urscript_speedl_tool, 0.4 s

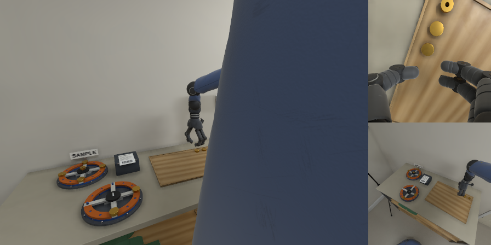R 65 420 1006, 0 100 -1, 66 -1 -75, 37, tips 0 -30 159, 15 29 160, -15 28 160. Base. Camera 491, 0 26 97, 100 1 0

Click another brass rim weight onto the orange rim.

speedl(in_tool([0.061, -0.017, 0.078, 0.00, 0.00, 0.00]), a=5)
rq_move(194)
set_thumb([0.000, 0.000, 0.000])
set_index([0.000, 0.000, 0.000])
set_middle([0.000, 0.000, 0.000])
set_base([0.000, 0.000, 0.000])
